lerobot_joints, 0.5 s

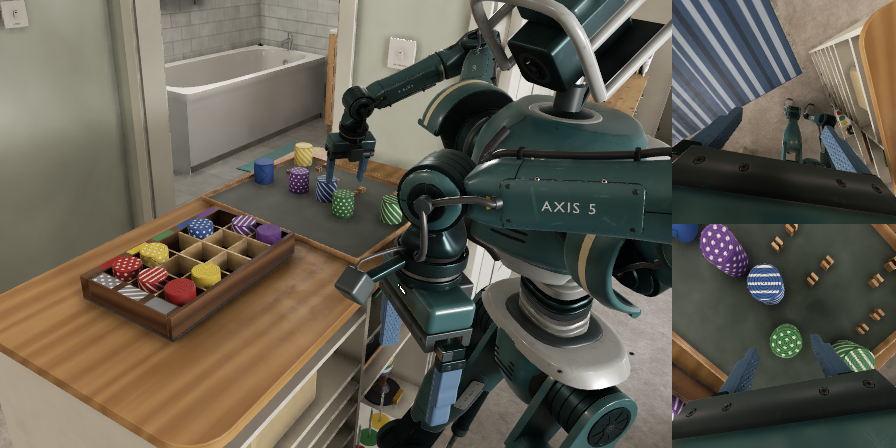R joints 62 131 -85 127 -100 65 90, 157 -565 111, 1 -24 -97, -100 -4 0, 72. L joints -28 128 38 120 121 -78 48, 370 259 252, 0 0 -100, 0 -100 0, 110. Torso joints 429. Base. Camera 609 661 659, -30 -84 -46, -95 31 6
{"right_j1.pos": 61.9, "right_j2.pos": 131.4, "right_j3.pos": -85.3, "right_j4.pos": 127.4, "right_j5.pos": -100.4, "right_j6.pos": 65.0, "right_j7.pos": 90.1, "right_grip.pos": 65, "left_j1.pos": -27.9, "left_j2.pos": 128.1, "left_j3.pos": 38.3, "left_j4.pos": 119.5, "left_j5.pos": 121.1, "left_j6.pos": -77.6, "left_j7.pos": 47.6, "left_grip.pos": 100, "t1.pos": 428.7, "forward.pos": 0.0, "left.pos": 0.0, "turn_left.pos": 0.0}

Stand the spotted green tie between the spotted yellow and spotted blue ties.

{"right_j1.pos": 61.5, "right_j2.pos": 130.4, "right_j3.pos": -87.8, "right_j4.pos": 127.5, "right_j5.pos": -103.2, "right_j6.pos": 62.8, "right_j7.pos": 92.1, "right_grip.pos": 65, "left_j1.pos": -27.9, "left_j2.pos": 128.1, "left_j3.pos": 38.3, "left_j4.pos": 119.5, "left_j5.pos": 121.1, "left_j6.pos": -77.6, "left_j7.pos": 47.6, "left_grip.pos": 100, "t1.pos": 428.8, "forward.pos": 0.0, "left.pos": 0.1, "turn_left.pos": 0.0}
